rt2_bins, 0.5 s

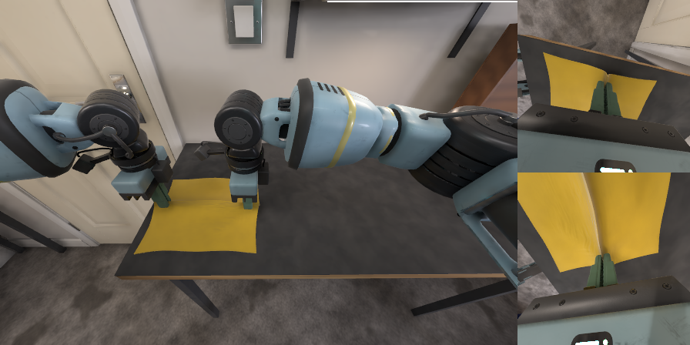R 477 25 33, 0 0 -100, 100 -1 0, 2. L 481 225 33, 0 0 -100, 100 1 0, 2. Base. Head 0 43. Camera 228 0 362, 73 0 -68, 0 -100 0

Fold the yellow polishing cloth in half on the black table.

0 127 128 143 126 128 130 250 125 129 143 128 128 128 251 128 128 128 128 128
